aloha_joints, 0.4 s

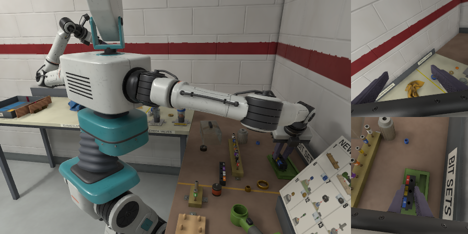R joints 72 80 -87 77 -73 58 -46, 490 -521 55, 32 23 -92, 59 -81 0, 27. L joints -28 72 94 131 -96 95 11, 359 481 467, 88 15 -45, 4 -97 -24, 128. Torso joints 328. Base. Camera -379 -713 564, 69 62 -38, 66 -75 -2
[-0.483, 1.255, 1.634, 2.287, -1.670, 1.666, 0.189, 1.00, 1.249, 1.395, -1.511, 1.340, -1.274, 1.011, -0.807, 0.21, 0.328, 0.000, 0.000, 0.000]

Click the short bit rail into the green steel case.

[-0.483, 1.255, 1.634, 2.287, -1.671, 1.666, 0.189, 1.00, 1.242, 1.393, -1.513, 1.338, -1.276, 0.998, -0.798, 0.00, 0.328, 0.000, 0.000, 0.000]
